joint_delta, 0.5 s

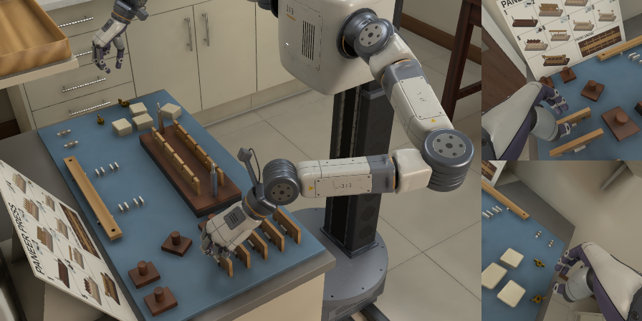R joints 78 84 -77 113 70 -60 34, 520 -406 974, 0 0 -100, 100 0 0, 20, tips 15 29 125, 24 64 126, 7 64 125, -10 40 66, -22 39 59. L joints 46 69 -54 103 69 -46 39, 567 314 875, 0 -33 -94, -100 0 0, 20, tips 15 -29 124, 24 -64 125, 6 -64 125, -9 -40 66, -21 -39 60. Torso joints 664. Base. Camera 951 1096 1758, -39 -69 -60, -86 52 -3

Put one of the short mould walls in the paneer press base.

R500500500500500500500501t500499499i500500500m500501500r500500500l500500500 L478492493487485531499484t500491500i500507500m500509500r500500500l500500500 B500500500
